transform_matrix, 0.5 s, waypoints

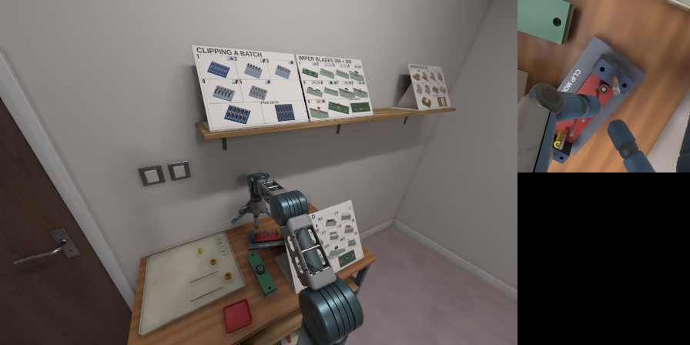R 651 -183 937, 0 0 -100, 89 -46 0, 18, tips 0 -18 155, 123 0 139, 0 19 155, -123 0 139. Base. Camera 22 122 1590, 80 -40 -45, -45 -89 0
matrix: 0.457 0.889 0.003 0.651 0.889 -0.457 -0.002 -0.183 -0.001 0.004 -1.000 0.937; gripper: 0.018; thumb: 0.000 -0.018 0.155; index: 0.123 0.000 0.139; middle: 0.000 0.019 0.155; ring: -0.123 0.000 0.139
base: 0.000 0.000 0.000

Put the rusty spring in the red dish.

matrix: 0.457 0.889 0.003 0.650 0.889 -0.457 -0.002 -0.183 -0.001 0.004 -1.000 0.914; gripper: 0.022; thumb: 0.000 -0.021 0.158; index: 0.124 0.000 0.139; middle: 0.000 0.020 0.157; ring: -0.124 0.000 0.139
